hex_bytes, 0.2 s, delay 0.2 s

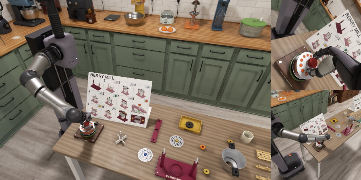R -301 828 689, 0 100 0, 18 0 98, 40, tips 12 13 104, 20 66 106, 6 66 105, -8 34 54. Base. Camera 921, -1 64 77, 100 1 0

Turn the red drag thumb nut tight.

8008008007F97FF2B47F9800800800800800800800800800800800800800800800
